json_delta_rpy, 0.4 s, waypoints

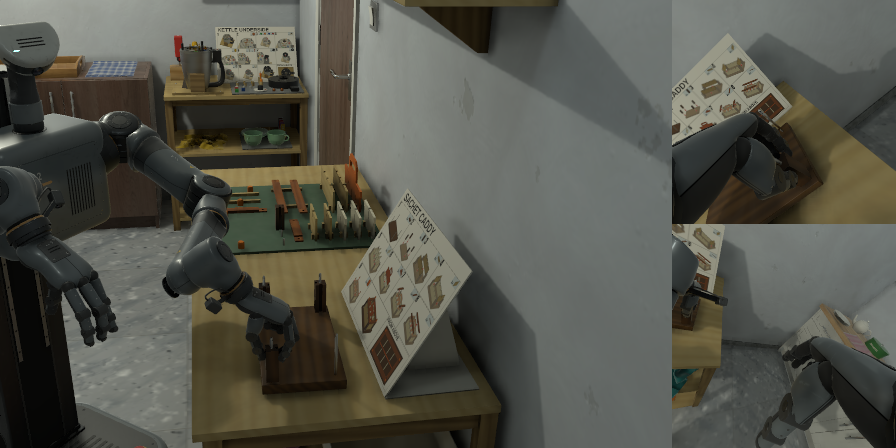R 534 -336 274, 0 0 -100, 100 0 0, 96, tips 17 -13 122, 29 106 123, 6 107 125, -18 107 121. L 683 -24 84, 1 2 -100, -80 -60 -2, 19, tips 17 -28 124, 25 -64 125, 6 -63 125, -14 -43 56. Base. Camera 1363 -1011 879, -45 80 -40, 87 49 2

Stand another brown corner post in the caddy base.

{"right": {"position": {"x": 1.1, "y": -0.3, "z": 0.0}}, "left": {"position": {"x": 0.0, "y": 0.0, "z": -2.0}, "grip": 0.23, "thumb": {"thumb_x": 0.0, "thumb_y": 1.2, "thumb_z": 0.0}, "index": {"index_x": 0.0, "index_y": -2.4, "index_z": 0.0}, "middle": {"middle_x": 0.0, "middle_y": -2.3, "middle_z": 0.1}, "ring": {"ring_x": 0.2, "ring_y": 0.9, "ring_z": -0.1}}}
